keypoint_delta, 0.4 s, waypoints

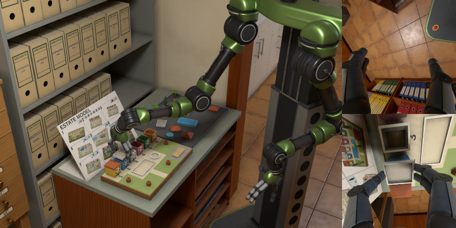R -238 1208 1617, 1 100 0, 87 0 -50, 55, tips 0 -36 145, 12 36 147, -12 36 147. L 402 1267 1371, -38 90 -22, 79 43 44, 126, tips 0 75 145, 12 -74 147, -12 -74 147. Base. Camera 2095, 0 52 85, 100 0 0

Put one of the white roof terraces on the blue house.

R498508500512501491488501506t500513498i500489499m500490499 L500500500 B500500500
